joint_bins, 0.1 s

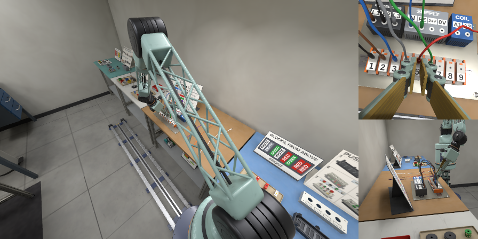R joints -11 57 94 -57 38 129, 914 -4 90, 19 -49 -85, -93 -36 0, 8. Torso joints 228. Base. Head -20 44. Camera 56 182 861, 67 -25 -70, -34 -94 0

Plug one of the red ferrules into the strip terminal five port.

128 128 128 127 128 129 0 128 128 128 128 128 128
